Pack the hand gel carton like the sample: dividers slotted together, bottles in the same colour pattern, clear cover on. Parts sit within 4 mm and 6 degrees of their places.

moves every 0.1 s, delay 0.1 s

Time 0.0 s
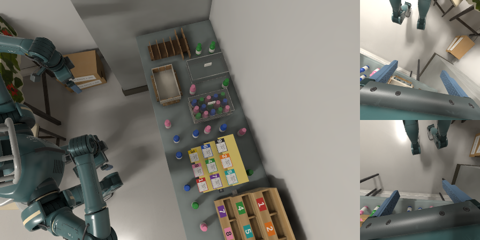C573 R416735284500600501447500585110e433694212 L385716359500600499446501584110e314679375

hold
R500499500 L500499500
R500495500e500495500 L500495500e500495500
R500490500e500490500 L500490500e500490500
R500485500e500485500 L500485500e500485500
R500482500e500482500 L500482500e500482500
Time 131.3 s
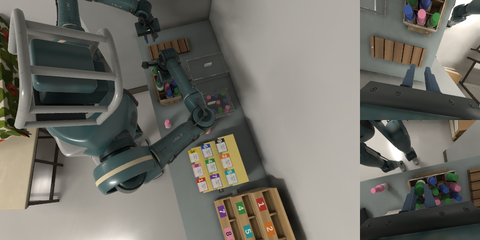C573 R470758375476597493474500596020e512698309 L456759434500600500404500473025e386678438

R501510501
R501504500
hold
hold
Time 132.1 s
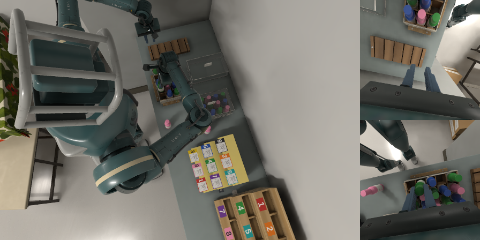C573 R470765375477597494474500596020e510701309 L456759433500600500404500473025e386678438

R500517500
R500520500
R500520500
R500516500
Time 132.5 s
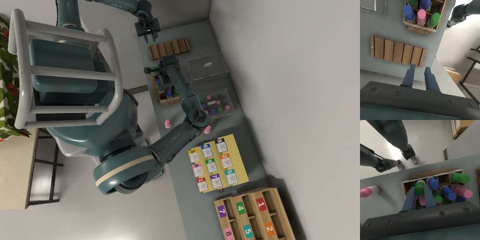C573 R470772375477597494474500597020e509704309 L456759433500600500404500473025e386678438

R500510500500500500510
R500505500500501500505
hold
hold
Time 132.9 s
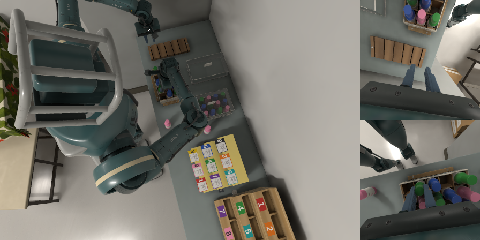C573 R470776375476597494474500597020e507707309 L456759433500600500404500473025e386678438

hold
hold
R500499500
R500494500
R500487500
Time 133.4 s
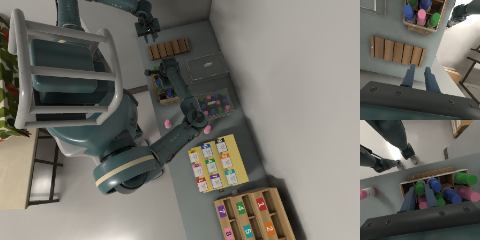C573 R470775375476597494475500597025e507706309 L456759433500600500404500473025e386678438

R501476500
R502467500e510481501
R509464498500500499500
R519468494500500498500
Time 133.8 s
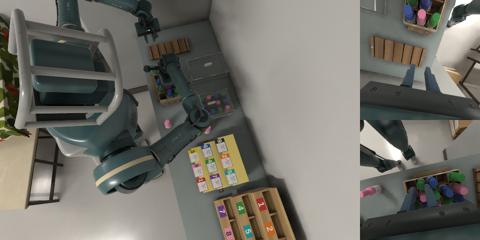C573 R470765375477597494474499597025e510702309 L456759433500600500404500473025e386678438

R535479489500500497500
R548488485501500496500
R555496483501500495500
R557499483501500495500
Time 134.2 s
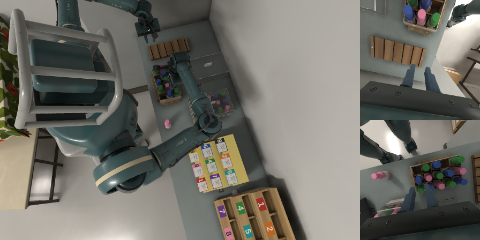C573 R486756370482598496475500597025e518696303 L456759433500600500404500473025e386678438

R558500483501500495500
R558500483501500494500e515490475
R558501483501500494500e513490476
R557501483502499495500e511493479
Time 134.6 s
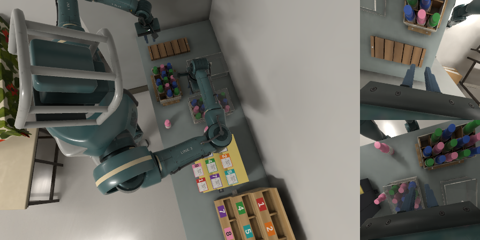C573 R510756363489599497475500597025e525693292 L456759433500600500404500473025e386678438

R558501483502500495500e510493479
R556501483501500494500
R550503485501500495500
R542504487501500496500
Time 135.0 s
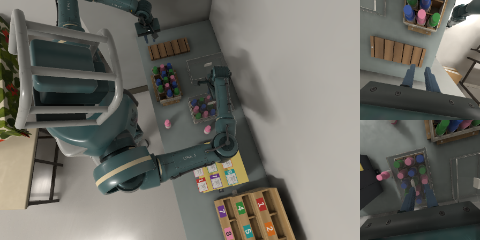C573 R536757355497600499474500597025e529689282 L456759433500600500404500473025e386678438

R528506491501500497500
R516506495
R507504498
hold
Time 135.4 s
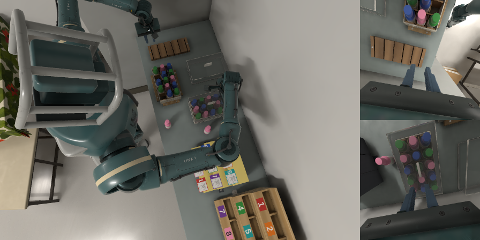C573 R544759353500600500474500597025e530690280 L456759433500600500404500473025e386678438

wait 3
L502501494500500500512
L503501486
L506502472e511499503
L509502460
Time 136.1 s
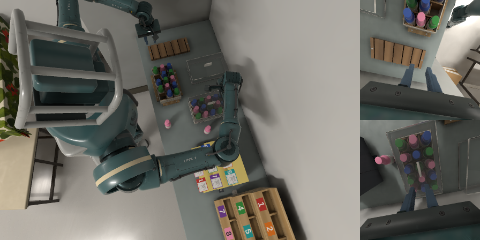C573 R544759353500600500474500597025e530690280 L456759431500600500404500473035e387678438

L512502449
L512503442
L513503439
L514503439
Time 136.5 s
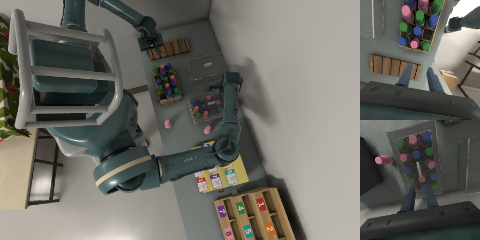C573 R544759352500600500474500597025e530690280 L461760411500600500404500473037e397679440

L513503438e553511497
L513503439e557512492
L513503438e561515486
L514503439e560518480
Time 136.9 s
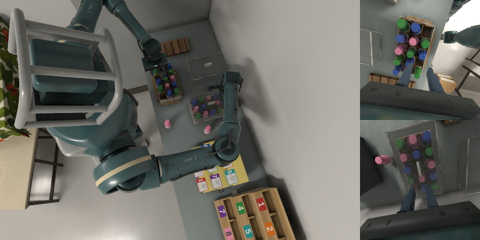C573 R544759353500600500474500597025e530690280 L466762386500600500404500473037e418684438

L513503439e560518473
L513503438
R500501500 L513503439
L513504439
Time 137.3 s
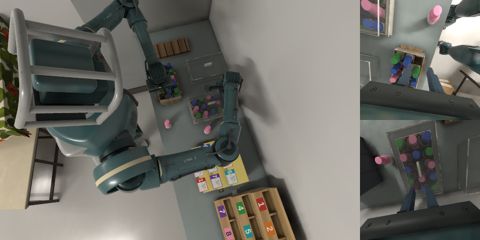C573 R544759353500600500474500597025e530690280 L472763360500600500404500473037e443692427

L512506442
L511507446
L509509460
L506511475
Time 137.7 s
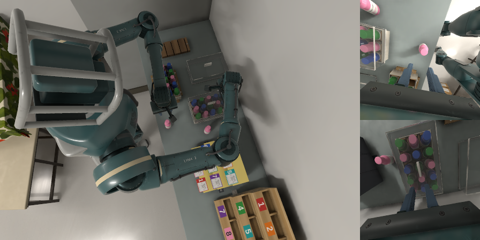C573 R544759353500600500474500597025e530690280 L477765336500600501404500473037e462700408

L503510488
L501507496
hold
hold
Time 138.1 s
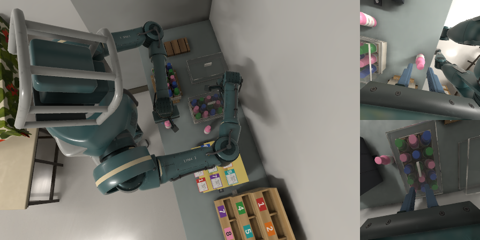C573 R544759353500600500474500597025e530690280 L478769329500600500404500473037e465703402

hold
L499504501500501500500
L498509502
L498514502
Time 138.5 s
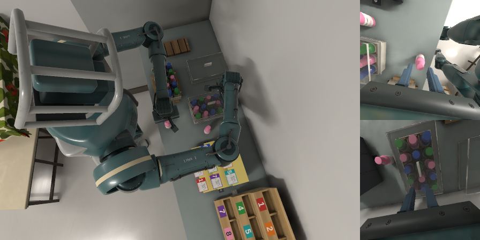C573 R544759353500600500474500597025e530690280 L478770329500600500403500474037e465703402

L500517501
L500516501
L500512500500500500463
L500506500
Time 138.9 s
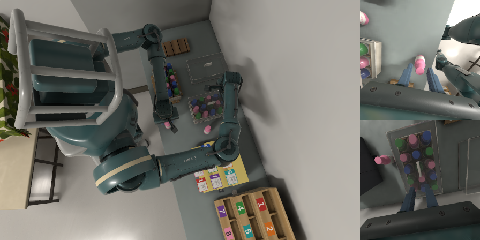C573 R544759353500600500474500597025e530690280 L478777330500600500403500474036e463706402

hold
hold
R500499499 L500499500
R498496496 L500494500
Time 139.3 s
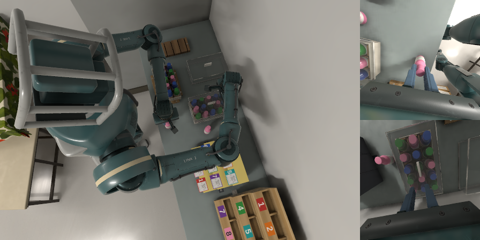C573 R544759353500600500474500597025e530690280 L478778330500600500403500474020e463707401

R496492491 L500485500
R489491480 L500470500
R483492467500500500512 L500457500
R476497454 L499446500500500500500
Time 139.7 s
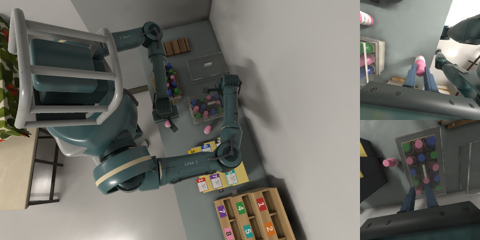C573 R541756347500600500474500597025e531689275 L478769330500600500403500474020e464704402

R474502449e503498450 L499443501
R475513452e500500455 L498448508
R479522461 L496460518
R486527475 L492475536
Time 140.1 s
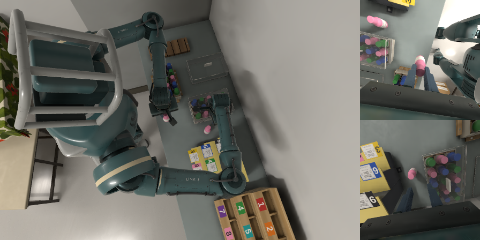C573 R531759327501600501474499597037e533688255 L477747332500600500403500474020e467693405

R493524489 L489487551
R498517497 L486496559
R500509500 L486499562e443487546
R500503500 L486500562e436486542
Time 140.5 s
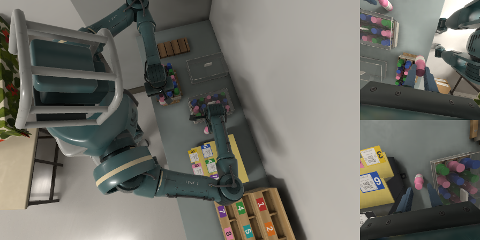C573 R529768323500600500474500597037e531692250 L472742353500600499403500474020e453688422

L486500563
L485501563
R500500500 L486503561
L488511552
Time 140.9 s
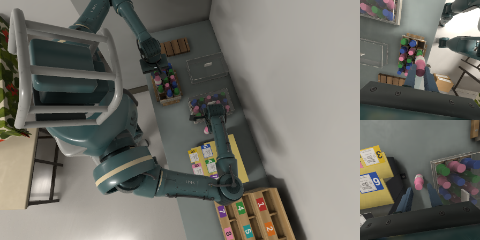C573 R529768323500600500474500597037e531692250 L466742378500600499403500474020e425683437

L491521541
L495535524
L499543510
L500541502
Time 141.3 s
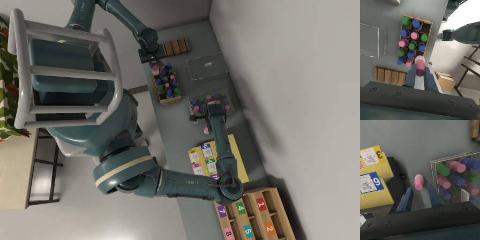C573 R529768323500600500474500597037e531692250 L463753393500600500404500474020e406683440

L501530500
L500518500e504504499
L500509500
hold
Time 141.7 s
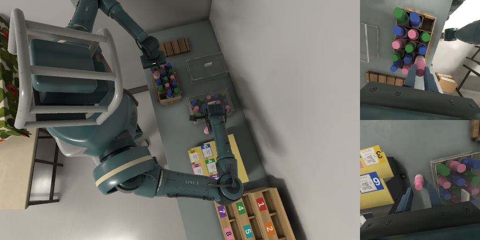C573 R529768323500600500474500597037e531693250 L463764393500600500403500474020e408688439

hold
L500500499
hold
hold
R501503499 L499503500
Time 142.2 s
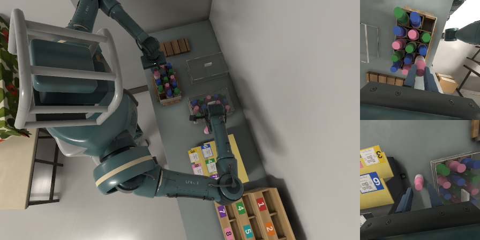C573 R529768323500600500474500597037e531693250 L463765393500600500403500474020e408688439

R502506498 L499507500
R502509498 L499513500
R502511499 L500517500
R501513499 L500520501
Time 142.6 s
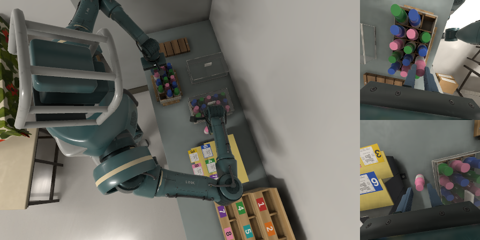C573 R530771322500600500474500597037e531694250 L463769393500600500403500474020e409690438

R500514499 L500520500
R500511500 L500515500
R501508501500500500463 L500509500500500500510
L500504500500500500505
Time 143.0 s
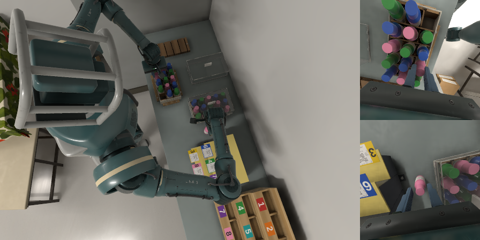C573 R530776322500600500474500597037e530696251 L463776393500600500403500474020e410692438

hold
hold
hold
hold
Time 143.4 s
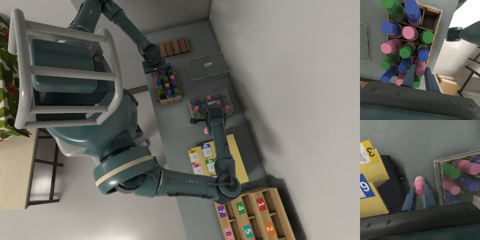C573 R530777322500600500474500597020e530697251 L463776393500600500403500474025e410693438

R500499500 L500499500
R500494500 L500494500
R500486500 L500487500
R500472500 L501476501500499500500
R500459500 L504468502500497500500
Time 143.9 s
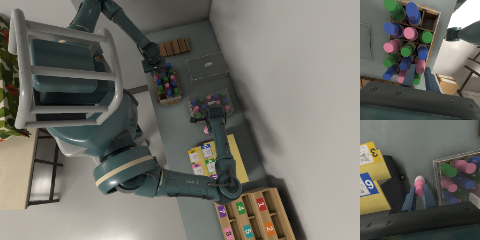C573 R530773322500600500474500597020e530696250 L463773393500600500403500474025e409692438

R500448500e505474494 L515468504500490500500
R499443501e505471495 L529473507500481500500
R496447504e504475500 L544483511500472500500e530495498
R489458509e503483508 L553492513500466500500
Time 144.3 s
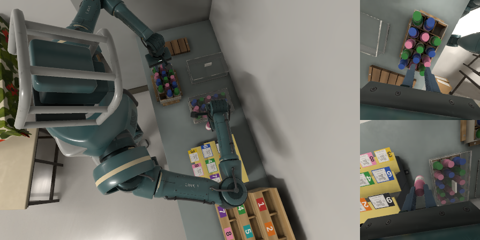C573 R529751322500600501474500597020e532686248 L471761395500600500410500456025e411688439

R476473519e504488519 L557498513500463500500
R464484528 L557500514499462500500
R455494534 L556500514499462500500
R452497537 L557500514500462500500
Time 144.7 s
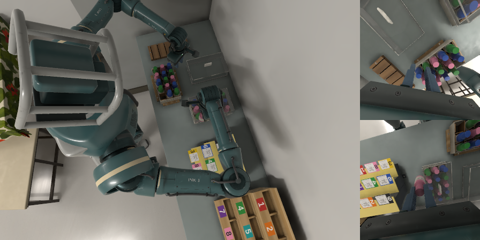C573 R518741331500600500474500597020e534681255 L495760401499600499445499416025e428689435

R450500538 L558501514501462499500
R452500538 L557503514501463499500
R452500538 L553507514500465499500
R451500538e483500554 L548511512500469500500
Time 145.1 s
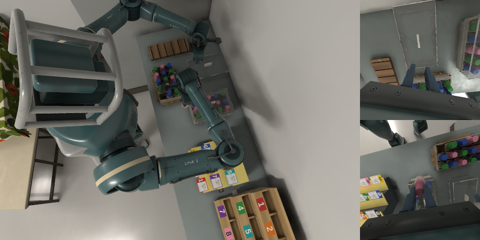C573 R498740347500600500474500597020e532683276 L519760407500600500496500400025e445692426

R451502537 L533516509500478500500
R453504536 L520518505501487499500
R461512530 L508515503501494499500
R470522523 L503509501
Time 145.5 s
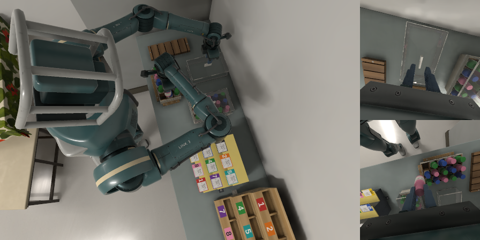C573 R478742362500600500474500597020e523684299 L531766410500600500525500403025e458695415

R484535512
R494543504
R500539500
R501528500
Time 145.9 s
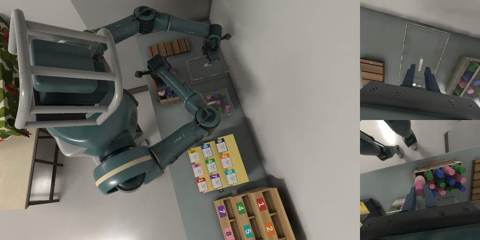C573 R472757367500600500474500597020e516692306 L531768410500600500525500403025e459696414

R501517500
R500509500
hold
hold
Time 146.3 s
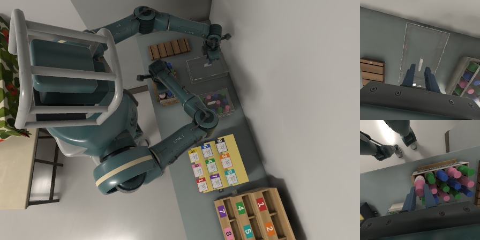C573 R472763367500600500474500597020e515696306 L531768410500600500525500403025e459696414

hold
R500503500e500498501 L499504499
R500508500 L499507498
R500514500 L499511498
R500518500 L499514499
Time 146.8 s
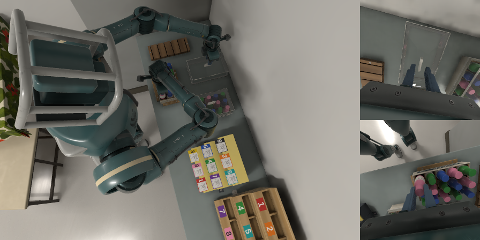C573 R472765367500600500474500597020e515696306 L531769410500600500525500403025e458696414

R500521500 L499518500
R500521500 L500520500
R500517499 L500517500
R501510500500500500510 L500511500500500500475
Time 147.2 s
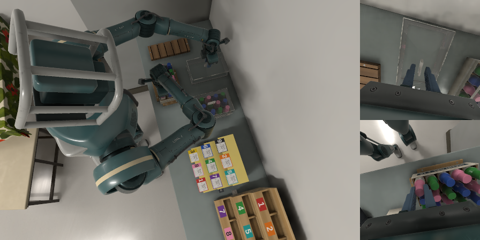C573 R472773367500600500474500597020e513701306 L531776410500600500525500403025e459700412

R500504500500500500505 L500505500
L500502500
hold
hold
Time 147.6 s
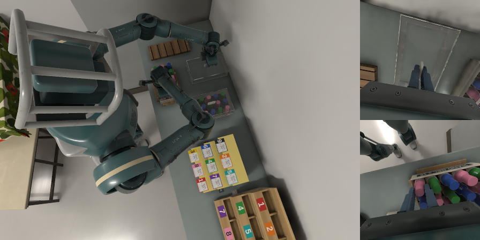C573 R472776367500600500474500597025e513702306 L531779410500600500525500403006e460701410

hold
L500499500
R500494500 L500494500
R500485500 L500486500
R501472500e506483502 L500473500
